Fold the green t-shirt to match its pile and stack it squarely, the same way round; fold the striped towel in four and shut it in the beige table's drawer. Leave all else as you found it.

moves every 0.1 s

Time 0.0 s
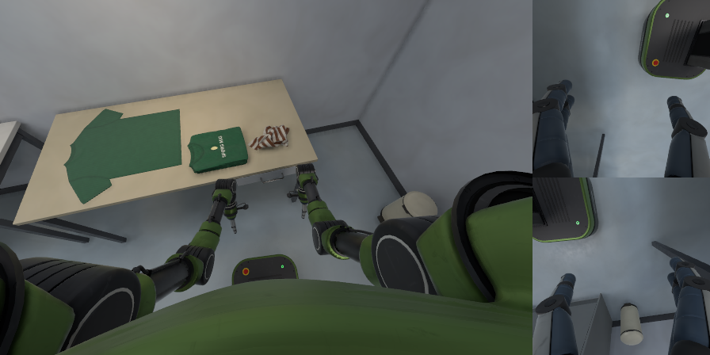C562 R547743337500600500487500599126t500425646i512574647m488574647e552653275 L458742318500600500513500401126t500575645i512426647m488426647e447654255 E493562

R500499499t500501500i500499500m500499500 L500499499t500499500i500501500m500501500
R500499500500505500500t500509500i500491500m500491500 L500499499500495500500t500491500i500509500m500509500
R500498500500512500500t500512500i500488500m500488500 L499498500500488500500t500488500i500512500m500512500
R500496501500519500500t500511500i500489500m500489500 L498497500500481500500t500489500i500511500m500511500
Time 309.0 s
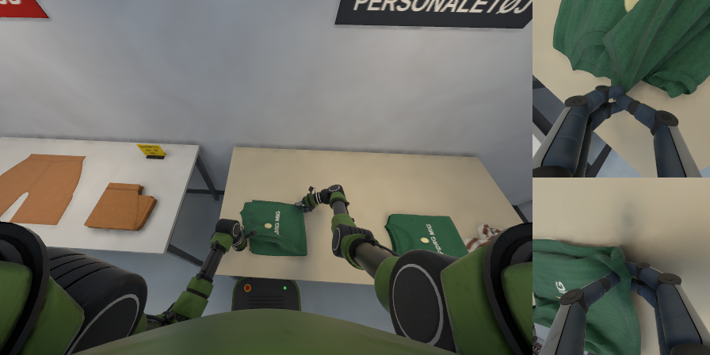C558 R549746351467594502594533496000t500492642i512509645m488509645e566649282 L471739311503591542537538415000t500502640i512494644m488499643e440656224 E500557

L495510490498497499500
L496510492497498499500
L498509494
L498509495498499500500
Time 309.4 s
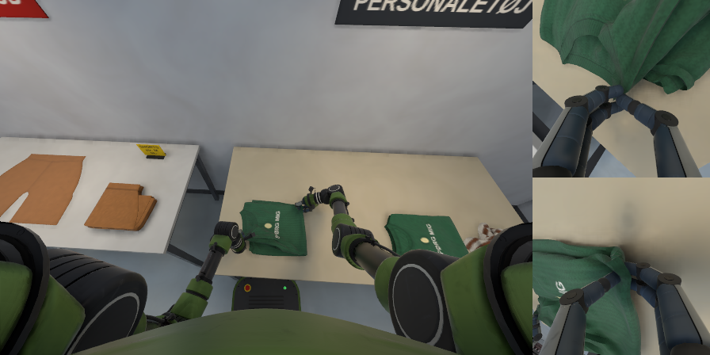C558 R549746351467594502594533496000t500492642i512509645m488509645e566649282 L470742309503592540539536415000t500502640i512494644m488499643e440656223 E500557

L499509496
L499508497499499500500
L499506498
L499504498499500500500
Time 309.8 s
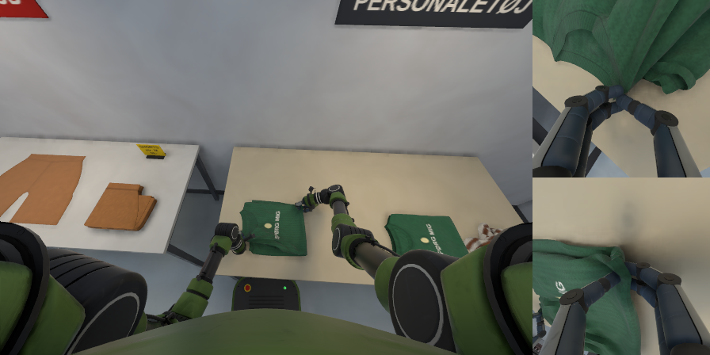C558 R549746351467594502594533496000t500492642i512509645m488509645e566649282 L469745308502592539540535415000t500502640i512494644m488499643e441656224 E500557

hold
hold
hold
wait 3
L500493501499500499500
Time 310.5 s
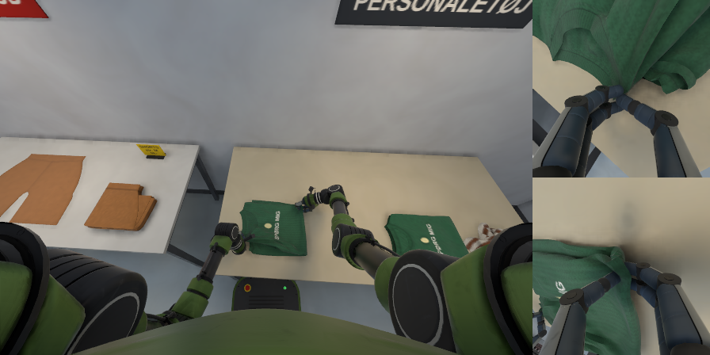C558 R549746351467594502594533496000t500492642i512509645m488509645e566649282 L469746308502592538540534415000t500502640i512494644m488499643e441656224 E500557

L500487502
L501480504498500500500
L503476504498501500500
L505472507
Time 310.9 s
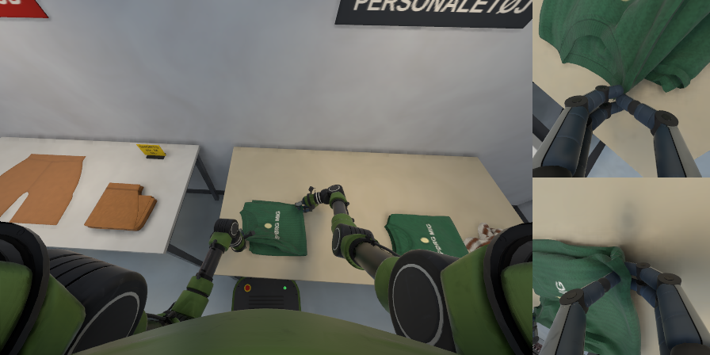C558 R549746351467594502594533496000t500492642i512509645m488509645e566649282 L470739309503593536539532414000t500502640i512494644m488499643e441656224 E500557

L507470509499502501500
L509469511
L511468513500503502500
L512469514500503501500
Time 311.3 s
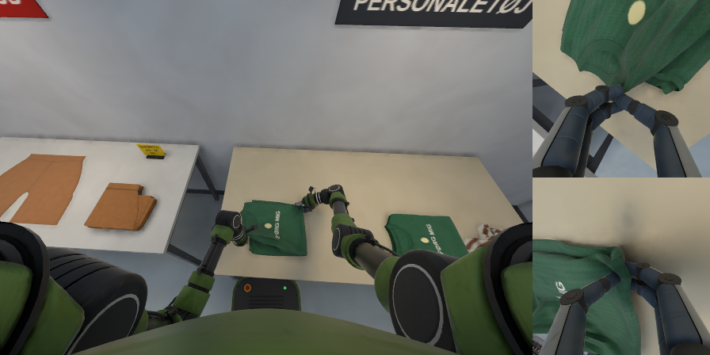C558 R549746351467594502594533496000t500492642i512509645m488509645e566649282 L473729313502593535537532413000t500502640i512494644m488499643e441657227 E500557

L513471516501503501500
L513474516501503501500
L513477516501503501500
L512480514501502501500
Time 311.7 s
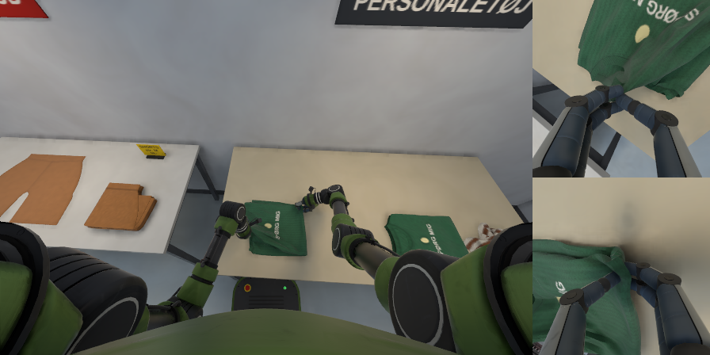C558 R549746351467594502594533496000t500492642i512509645m488509645e566649282 L477721319502593536533533412000t500502640i512494644m488499643e442657232 E500557

L511484512501502500500
L508489507
hold
hold
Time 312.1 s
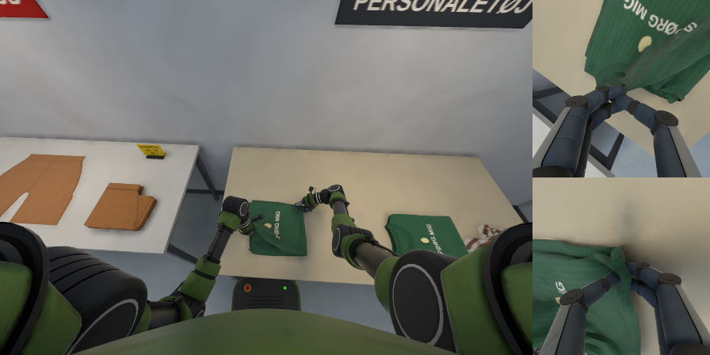C558 R548746351467594502594533496000t500492642i512509645m488509645e566649282 L480717321503593537532534412000t500502640i512495644m488499643e443658235 E500557

hold
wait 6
L497503496500500501500
L495506494
L492509490499499501500
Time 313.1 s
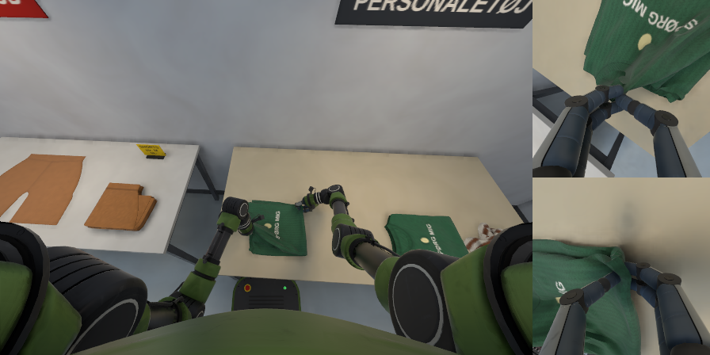C558 R549746351467594502594533496000t500492642i512509645m488509645e566649282 L479718320502593537532534412000t500501640i512494644m488499643e443658234 E500557

L491511489498498500500t500482489
L490513487497498499500
L489515487497498499500
L489518486497498499500
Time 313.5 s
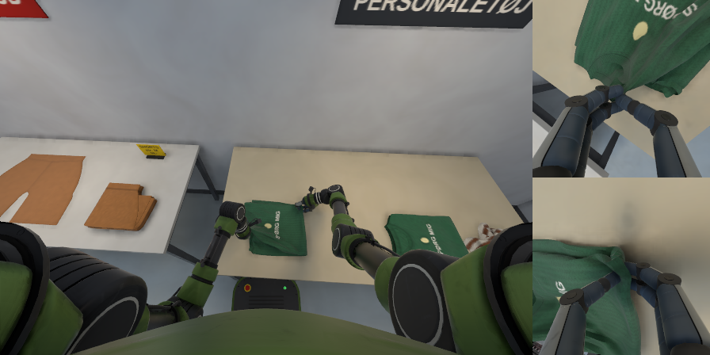C558 R549746351467594502594533496000t500492642i512509645m488509645e566649282 L476723317502594534534531411000t500501640i512494645m488499643e442657232 E500557

L488520486497498500500i500520490
L489522486496497500500
L490523487496497500500
L491524488496497499500m500515492
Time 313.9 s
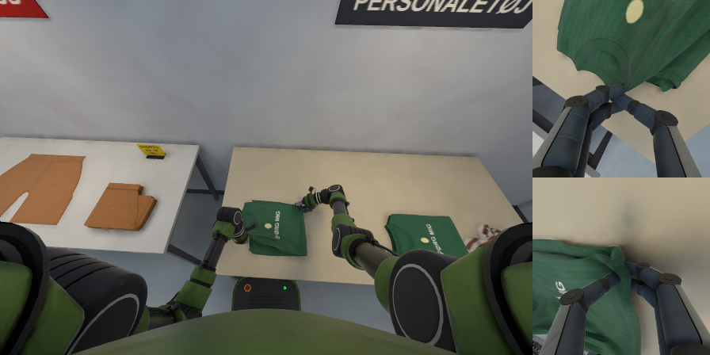C558 R549746351467594502594533496000t500492642i512509645m488509645e566649282 L472730312501595530537527411000t500501640i512495645m488499643e442657230 E500557

L492525490497498499500
L493524492497499499500
L494523493498499500500t500481488
L495521495498499500500i500520489
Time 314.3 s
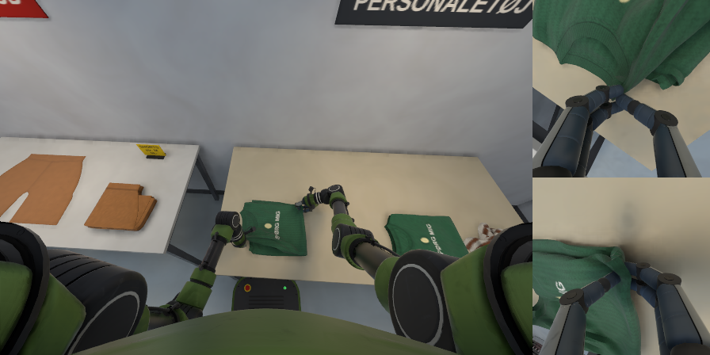C558 R549746351467594502594533496000t500492642i512509645m488509645e566649282 L470739310502596527538524411000t500501640i512495645m488499643e442657230 E500557

L496520496498499500500
L497517497498499500500
L498515497
hold
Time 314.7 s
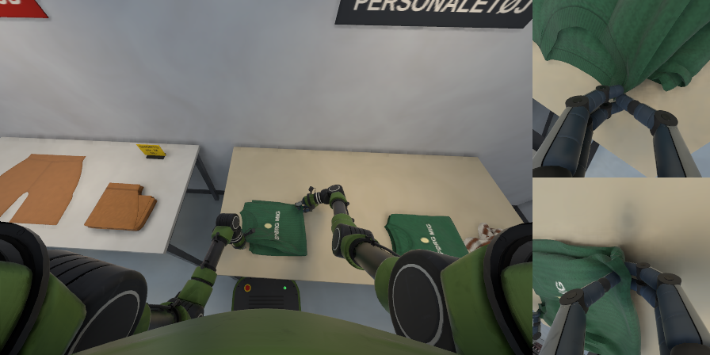C558 R549746351467594502594533496000t500492642i512509645m488509645e566649282 L469745309501597525539522411000t500501640i512495645m488499643e443657231 E500557

hold
hold
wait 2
L500500495
L499501491499499500500
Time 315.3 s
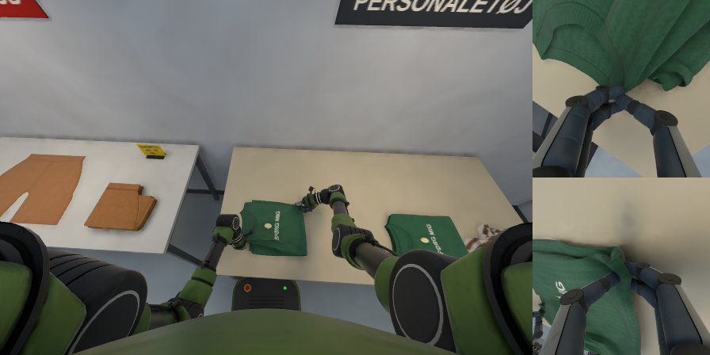C558 R549746351467594502594533496000t500492642i512509645m488509645e566649282 L469745308501597524539522411000t500501640i512495645m488499643e443657231 E500557

L499501487
L499500486
L500500486499499500500
L500500486
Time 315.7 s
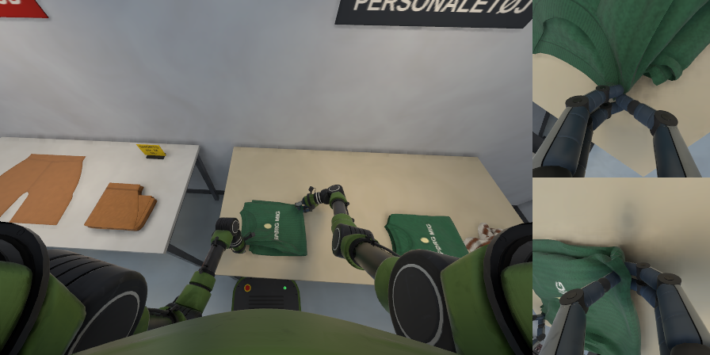C558 R549746351467594502594533496000t500492642i512509645m488509645e566649282 L469745304501597523540521411000t500501640i512495645m488499643e442657228 E500557

L500501486
L500501486499499499500
L500501486
L499501486
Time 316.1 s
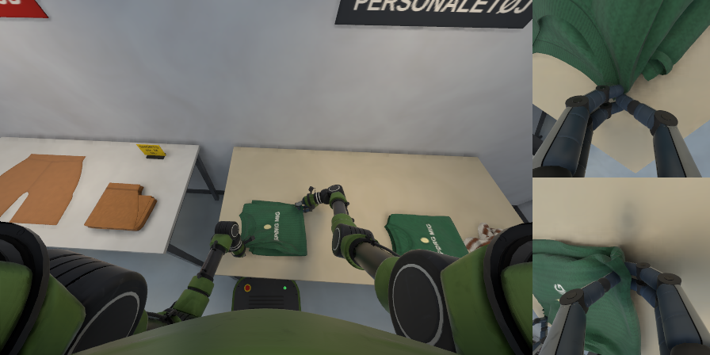C558 R549746351467594502594533496000t500492642i512509645m488509645e566649282 L469746300501597522541520411000t500501640i512495645m488499643e441656225 E500557

L499501485499499500500
L500500486
L500500486499499500500
L500500487499499500500
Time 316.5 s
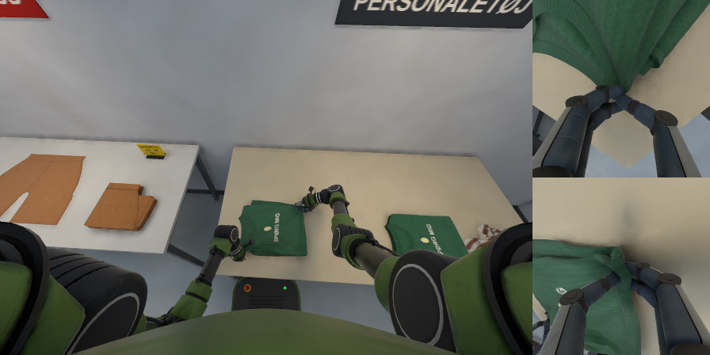C558 R549746351467594502594533496000t500492642i512509645m488509645e566649282 L469746295501598521542519411000t500501640i512495645m488499643e440656222 E500557

L499500490
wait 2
L500500499
L500500499
hold
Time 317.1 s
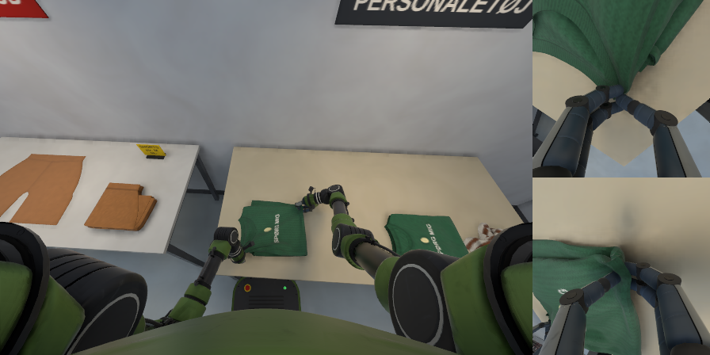C558 R549746351467594502594533496000t500492642i512509645m488509645e566649282 L469746294501598521543518411000t500501640i512495645m488499643e439655221 E500557

L500501498
L500502497
L499504497
L499505496
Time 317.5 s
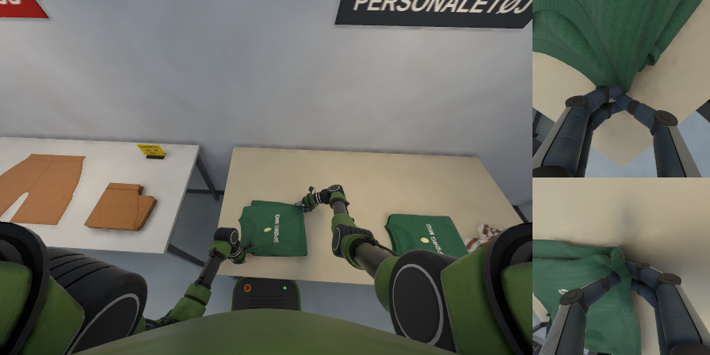C558 R549746351467594502594533496000t500492642i512509645m488509645e566649282 L469747293501598521543518411000t500501640i512495645m488499643e439655221 E500557

L499504496t500484490i500518491m500512493
Lt500495498i500507496m500502498
L500501497t500511503i500494500m500489502
L500500497t500516505i500489502m500485503
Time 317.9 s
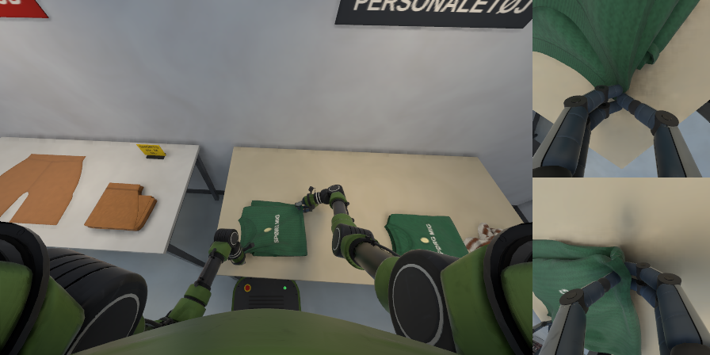C558 R549746351467594502594533496000t500492642i512509645m488509645e566649282 L469748292501598521543518411000t500505642i512492645m488494644e439655220 E500557

Lt500518505i500488502m500486503
L499499498
L499499498t500506501i500494501m500494501
L499500497i500497500
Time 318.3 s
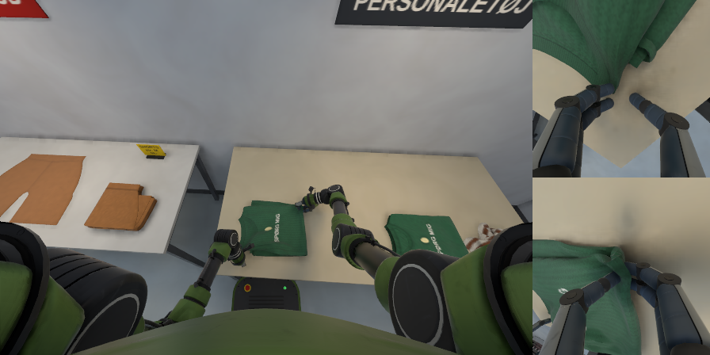C558 R549746351467594502594533496000t500492642i512509645m488509645e566649282 L469748292501598521543518411021t500520646i512481647m488482647e439655220 E500557

Lt500502500i500497500m500496500
L500500498
L500496498
L500490498
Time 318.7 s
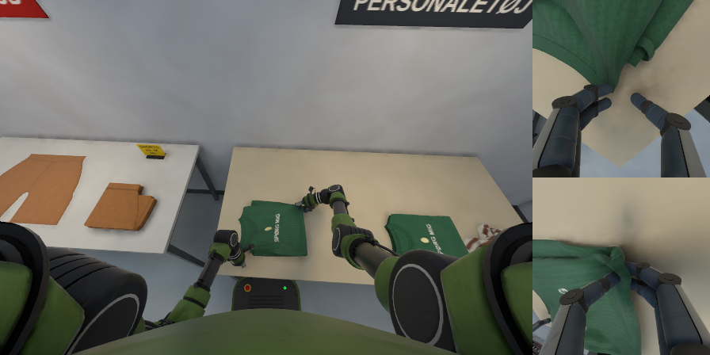C558 R549746351467594502594533496000t500492642i512509645m488509645e566649282 L469748291501598521543518411025t500522646i512479647m488479647e439655219 E500557

L500484497
L500481497
L499479497
L499479498
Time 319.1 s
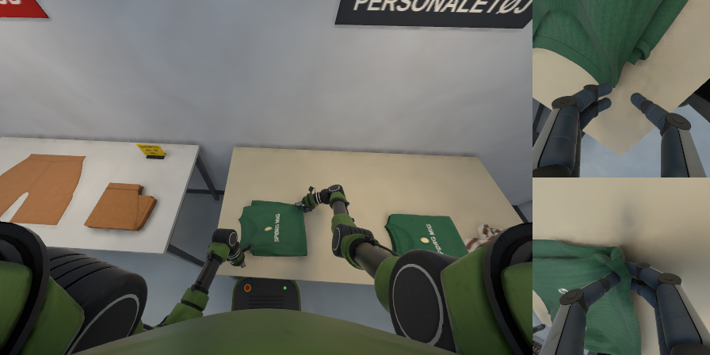C558 R549746351467594502594533496000t500492642i512509645m488509645e566649282 L469741290501598521543518411026t500522646i512479647m488479647e438654217 E500557

L499482506499496499500t500499500i500501500m500501500
L499488521497490498500
L499492535496483498500t500497499i500502499m500502499
L499495543495480497500t500493498i500505499m500504499
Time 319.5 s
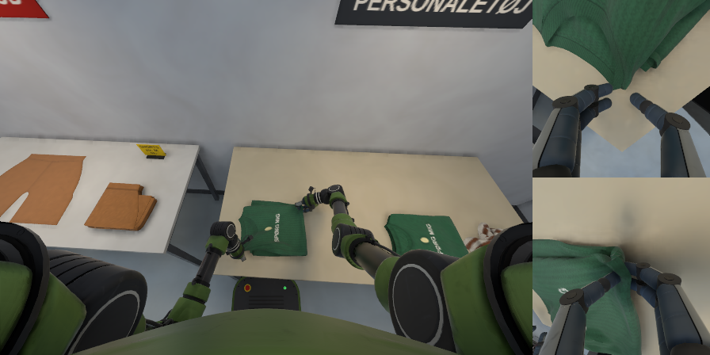C558 R549746352467594502594533496000t500492642i512509645m488509645e566649282 L468737298501598518553515417023t500520645i512480647m488480646e440655220 E500557

L499495545495479497500t500497499i500502499m500502499
L499495545495479497500t500492497i500507498m500506498
L499495544495478497500t500501500i500500501m500499500
L498495544495478497500t500494498i500505499m500504499
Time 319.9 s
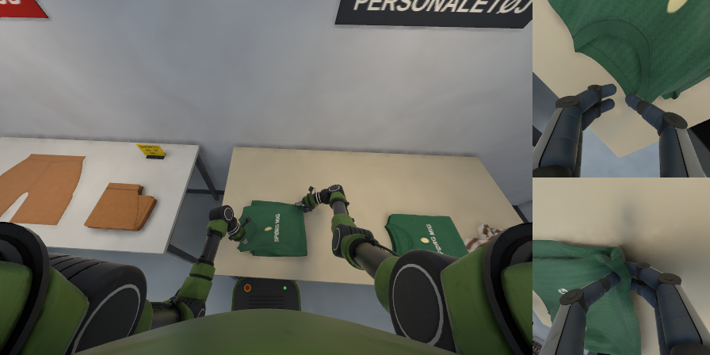C558 R549746351467594502594533496000t500492642i512509645m488509645e566649282 L468736312500599512573508432014t500515644i512484646m488484645e444658233 E500557

L499497542495479497500t500502502i500500501m500500502
L500501540496480498500t500498500i500503499m500502500
L502504537497481499500t500492497i500508497m500507498
L502506534497482500500t500500501i500501500m500501500
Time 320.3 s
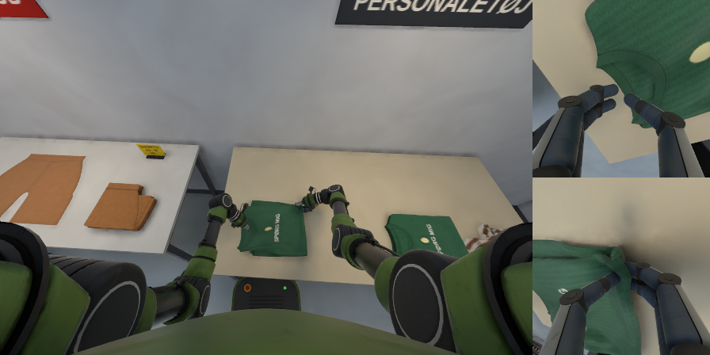C558 R549746351467594502594533496000t500492642i512509645m488509645e566649281 L468737326500600507586503450005t500510643i512489644m488487645e446658246 E500557

L502506533497482500500t500496499i500503499m500503499
L502507533497482499500t500505503i500496502m500498502
L503507534498482499500t500500501i500500501m500500501
L502507534498482499500t500495498i500503499m500504499
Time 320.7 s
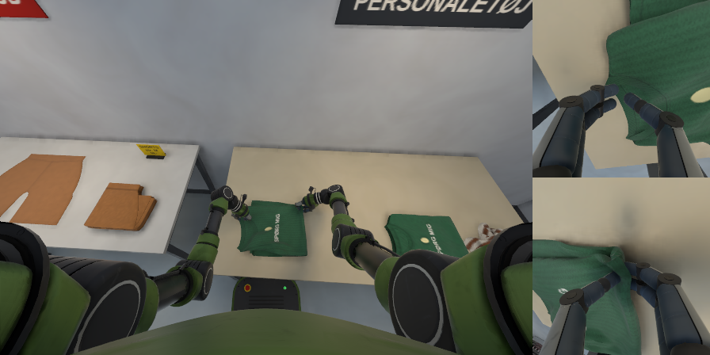C558 R549746351467594502594533496000t500492642i512509645m488509645e566649281 L469739337500600503595501469007t500512645i512488646m488487646e446657257 E500557

L502507534498482499500t500501500i500499500m500499500
L502507534498482499500t500497499i500502499m500503499
L502505528498485500500t500504502i500498501m500499501
L501502517499490500500t500499500i500501500m500501500
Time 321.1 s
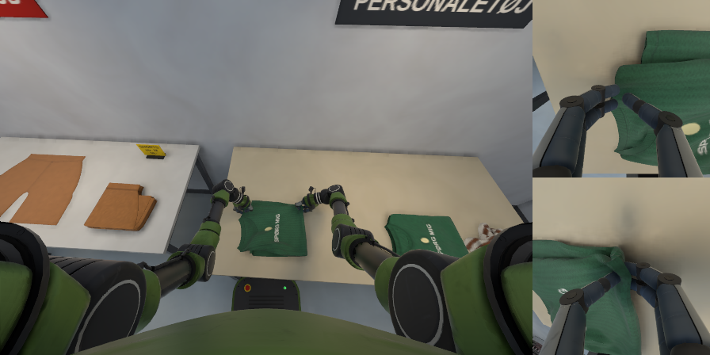C558 R549746351467594502594533496000t500492642i512509645m488509645e566649281 L470742347500600500599500487005t500511644i512489645m488489646e447654268 E500557

Lt500494498i500505499m500505499
Lt500489495i500508497m500508497
Lt500504501i500498501m500499501
Lt500508503i500495502
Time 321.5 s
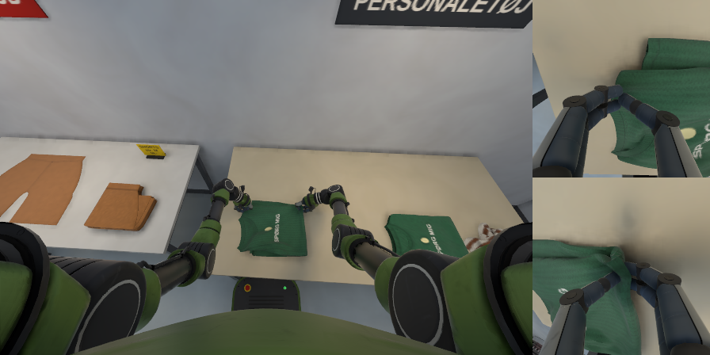C558 R549746351467594502594533496000t500492642i512509645m488509645e566649281 L470742348500600500599500490000t500507643i512492645m488492645e447654270 E500557

L500501499
L501507499
L501513499
L501517499
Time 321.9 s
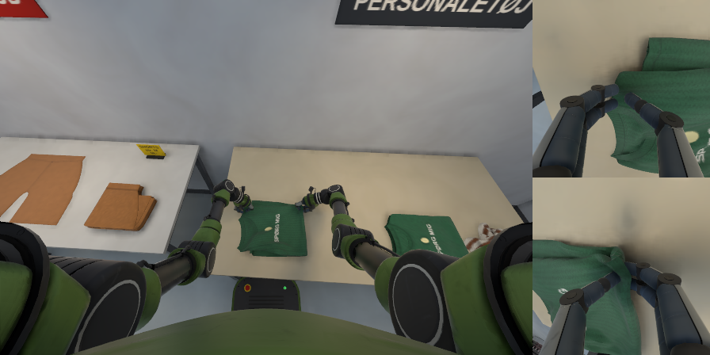C558 R549746351467594502594533496000t500492642i512509645m488509645e566649281 L470744348500600500599500490008t500513645i512488646m488489646e447653271 E500557

L501517499500501500500
L501513499
hold
hold
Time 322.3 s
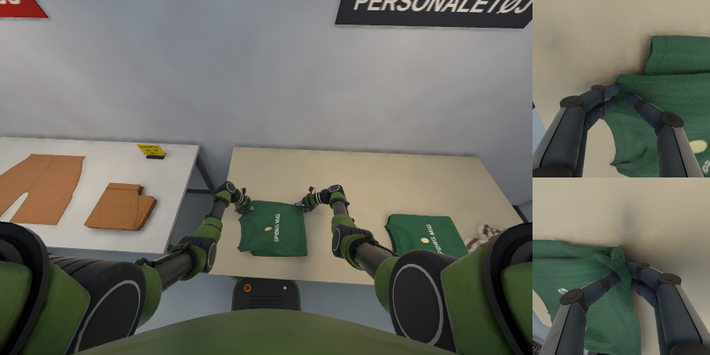C558 R549746351467594502594533496000t500492642i512509645m488509645e566649281 L470749348500600500599500489008t500513645i512488646m488489646e448652274 E500557

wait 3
L500500499
L500501499
hold
L500501499
hold
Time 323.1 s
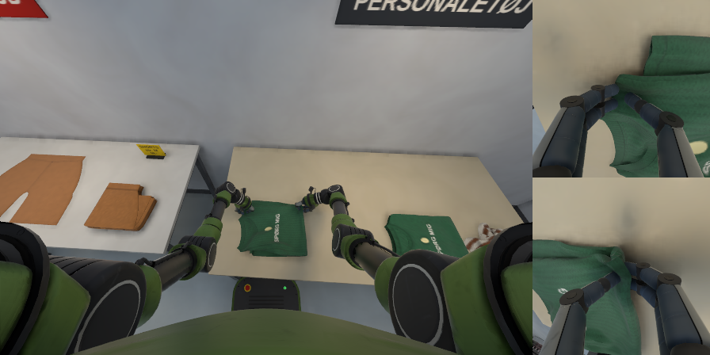C558 R549746351467594502594533496000t500492642i512509645m488509645e566649281 L470749349500600500599500489008t500513645i512488646m488489646e448652274 E500557

L499501500
L500500503t500500501
L500500507
L500500509
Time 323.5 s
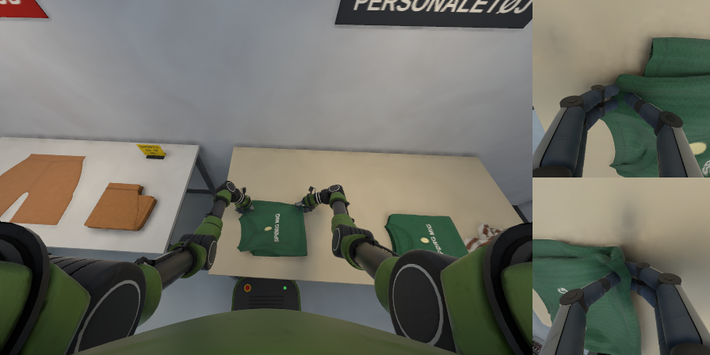C558 R549746351467594502594533496000t500492642i512509645m488509645e566649281 L471749350500600500599500489007t500512646i512488646m488489646e448652276 E500557

L500501510
L500501509501499500500
L500500509
L500500510
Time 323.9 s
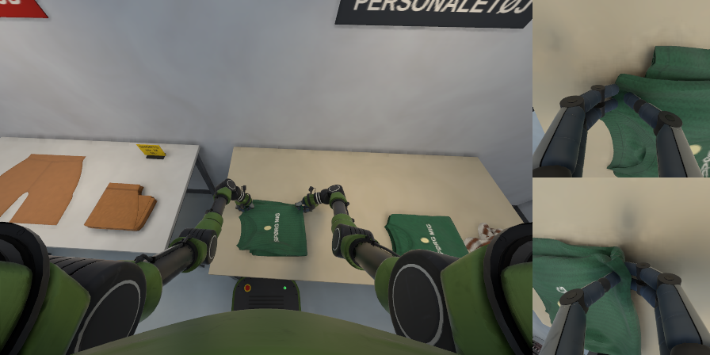C558 R549746351467594502594533496000t500492642i512509645m488509645e566649281 L471749353500600500599500490006t500512646i512488646m488489646e448650279 E500557

L500500510t500502500
L500500510
L500500510
L500500509t500502501
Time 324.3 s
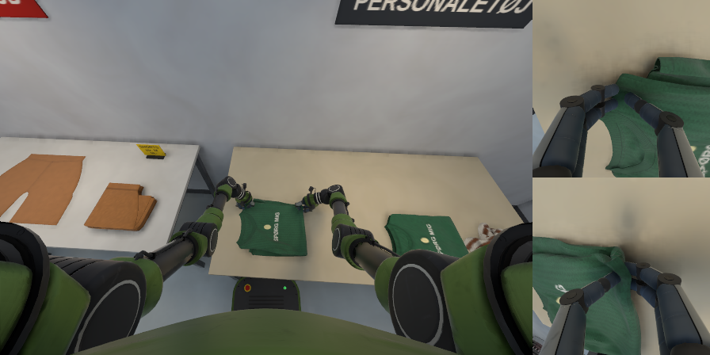C558 R549746351467594502594533496000t500492642i512509645m488509645e566649281 L471749357500600500599500490007t500513645i512488646m488489646e448648284 E500557

L500500509
L500500509
L500500508
hold
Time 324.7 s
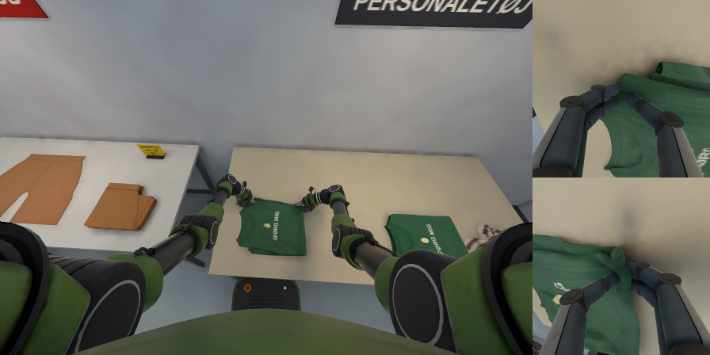C558 R549746351467594502594533496000t500492642i512509645m488509645e566649281 L471749360500600500599500490008t500514646i512488646m488489646e448645289 E500557

hold
hold
hold
L500500496
L499500493
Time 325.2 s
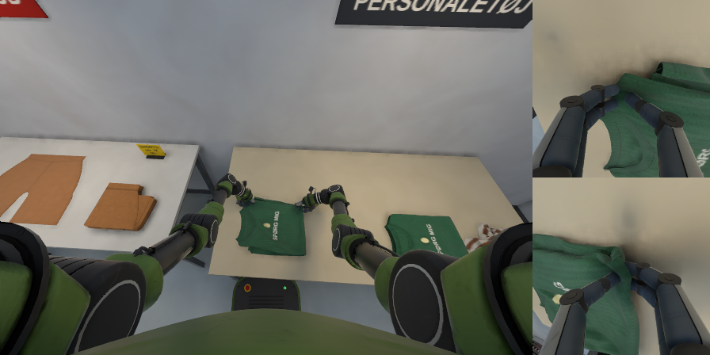C558 R549746351467594502594533496000t500492642i512509645m488509645e566649281 L471749360500600501599500490008t500514646i512488646m488489646e448645290 E500557

L499500491t500500501
L499499490t500502500i500498500m500498500
L499494491
L499487493t500503499i500497500m500497500
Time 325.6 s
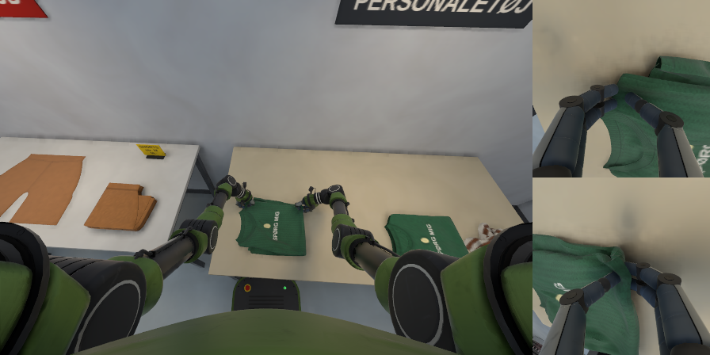C558 R549746351467594502594533496000t500492642i512509645m488509645e566649281 L471749357500600501599500490010t500514646i512487646m488488646e448647285 E500557

L500481495499500501500t500503500
L501478495t500504500i500496500m500495500
L507479486500500503500
L513481476500500505500t500504500i500495500m500495500
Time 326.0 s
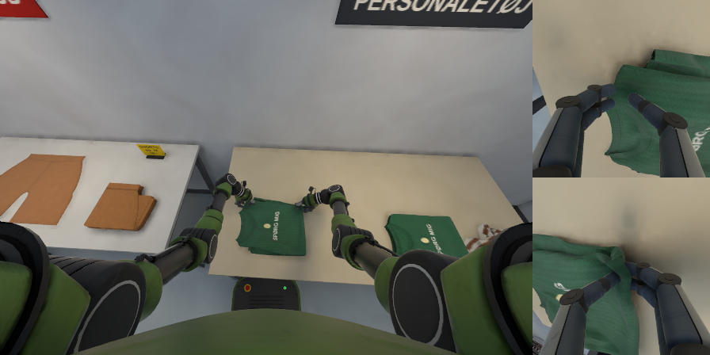C558 R549746351467594502594533496000t500492642i512509645m488509645e566649281 L471742356499600500599501490018t500518646i512484646m488483646e448650278 E500557

L518483467500500507500t500504500i500495500m500495500
L521483465501500508500t500504500
L521483464501500508500t500505500i500495500m500495500
L521484464501500508500m500496500
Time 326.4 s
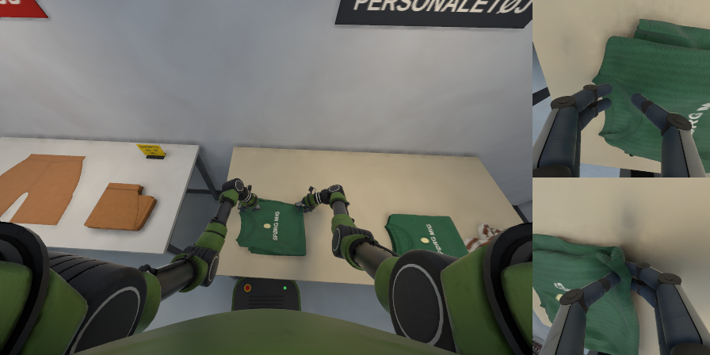C558 R549746351467594502594533496000t500492642i512509645m488509645e566649281 L478737345490600501599510490027t500523646i512479646m488479646e450655265 E500557

L522489463500499508500t500505500i500495500m500495500
L524495461500499507500i500496500m500496500
L526500459500499507500t500504500i500495500m500496500
L526501458500500507500t500504500i500496500m500496500
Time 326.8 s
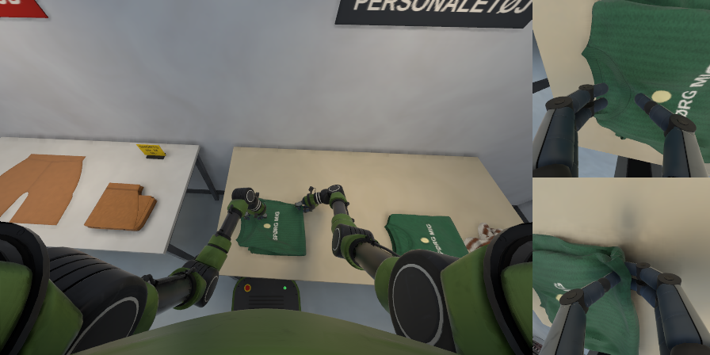C558 R549746351467594502594533496000t500492642i512509645m488509645e566649281 L485734333482598501598518491037t500528646i512473646m488473646e450657254 E500557

L526502458501500507500t500504500i500496500m500496500
L526502458501500507500t500504500i500496500m500496500
L526502458501499507500t500503500m500496500
L526501458501499507500t500504500i500496500m500496500
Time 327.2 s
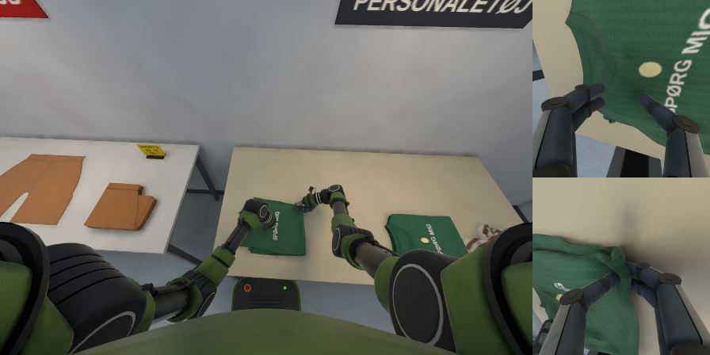C558 R548746351467594502594533496000t500492642i512509645m488509645e566649282 L494735319473596502596527491046t500532646i512469646m488469646e448658247 E500557

L526502458500499507500
L525502460500499506500
L517501471500500504500
Lm500499500
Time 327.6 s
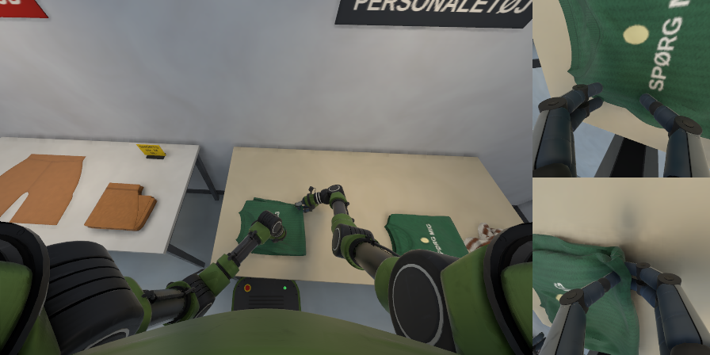C558 R548746351467594502594533496000t500492642i512509645m488509645e566649282 L502735307466594502594534492051t500535646i512467646m488467646e448658244 E500557

L502500494
hold
hold
hold
hold
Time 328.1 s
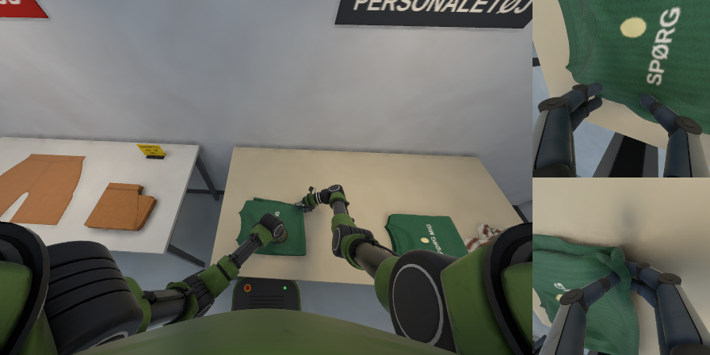C558 R548746351467594502594533496000t500492642i512509645m488509645e566649282 L503736305466594502594535492052t500535646i512466646m488466646e447658244 E500557

R498499499 B500499500
R497499499 B500497500
R495499499 B500495501
R494499499 B499494501
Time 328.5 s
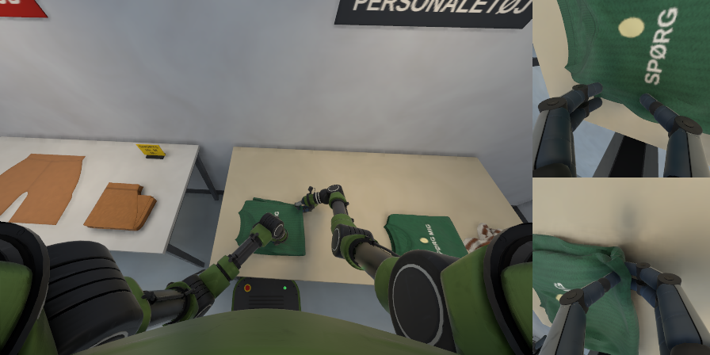C558 R548746351467594502594533496000t500492642i512509645m488509645e566649281 L503736305466594502594534492052t500535646i512466646m488466646e447658244 E500557

R492499499 B499493501
R490499499 B499492500
R489499499 L500499499 B500490501
R487499500 B500489501
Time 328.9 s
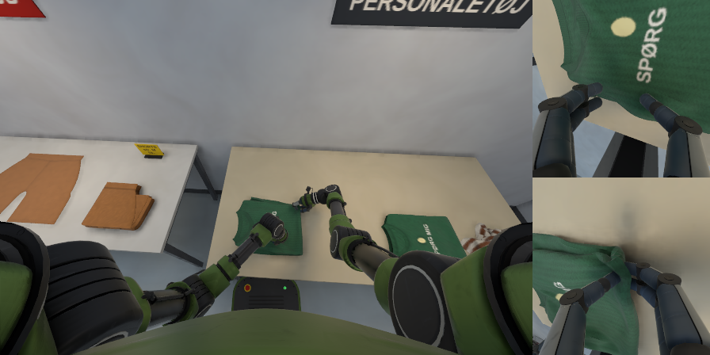C558 R545746352467594502594533496000t500492642i512509645m488509645e564649281 L503735305466594502594534492052t500535646i512466646m488466646e447658244 E500557

R486499500 B499488501
R485500500500501500500 B499487501
R484499500 B499486502
R482499499 B499485502
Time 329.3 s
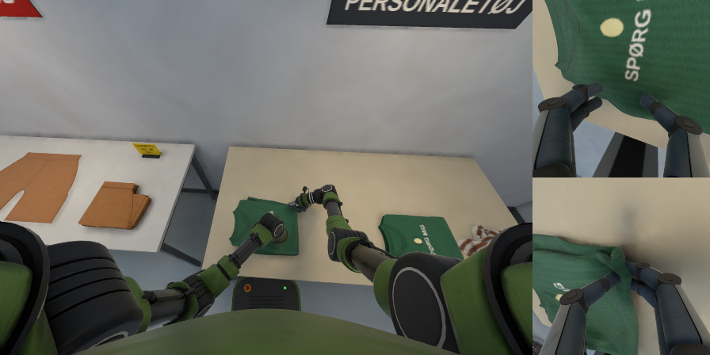C558 R539746352467594502594533496000t500492642i512509645m488509645e562650280 L503735305466594502594534492052t500535646i512466646m488466646e447658244 E500557

R481499500 B499484502
R480499500 B499483501
R480499500 B499483501
R480500500 B499483502
